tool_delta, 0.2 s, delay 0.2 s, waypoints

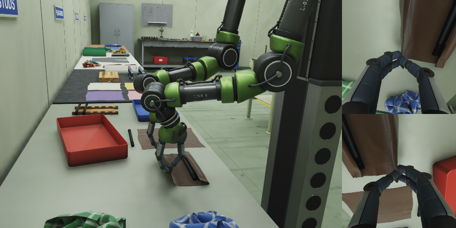R -35 436 1062, -10 99 -2, -97 -10 -20, 0, tips 0 -7 145, 12 4 147, -12 5 147. L 7 436 870, -10 100 -3, 97 10 21, 0, tips 0 6 145, 12 -4 147, -12 -4 147. Base. Camera 1316, 1 29 96, 100 -4 0

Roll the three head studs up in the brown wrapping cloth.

R502459475491500500501t500523487i500480490m500483491 L498541475508500500500t500477487i500519490m500517491 B500500500
